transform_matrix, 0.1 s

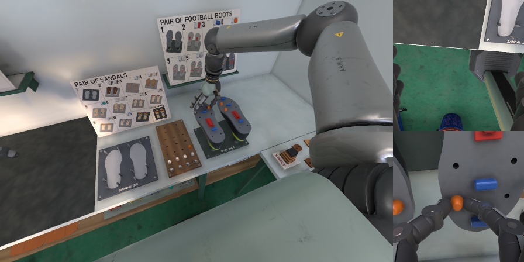R 612 -280 147, 1 4 -100, 0 100 4, 11, tips 0 -16 145, 23 79 144, 0 12 147, -23 81 144. L 453 425 333, 0 0 -100, 0 -100 0, 126, tips 0 76 145, 23 -74 147, 0 -74 147, -23 -74 147. Base. Head -21 53. Camera 124 -26 660, 56 -22 -80, -36 -93 0
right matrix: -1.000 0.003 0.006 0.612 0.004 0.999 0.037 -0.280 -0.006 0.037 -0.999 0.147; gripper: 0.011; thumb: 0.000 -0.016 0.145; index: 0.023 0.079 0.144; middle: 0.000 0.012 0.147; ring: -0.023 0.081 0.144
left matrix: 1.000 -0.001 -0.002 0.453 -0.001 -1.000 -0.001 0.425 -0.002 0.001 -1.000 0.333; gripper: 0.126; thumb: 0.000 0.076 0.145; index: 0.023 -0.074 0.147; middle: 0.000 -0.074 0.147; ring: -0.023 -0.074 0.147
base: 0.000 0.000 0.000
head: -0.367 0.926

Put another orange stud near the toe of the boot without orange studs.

right matrix: -1.000 0.004 0.006 0.612 0.004 0.999 0.037 -0.280 -0.006 0.037 -0.999 0.147; gripper: 0.015; thumb: 0.000 -0.019 0.145; index: 0.023 0.080 0.144; middle: 0.000 0.015 0.147
left matrix: 1.000 -0.001 -0.003 0.453 -0.001 -1.000 0.000 0.424 -0.003 0.000 -1.000 0.333
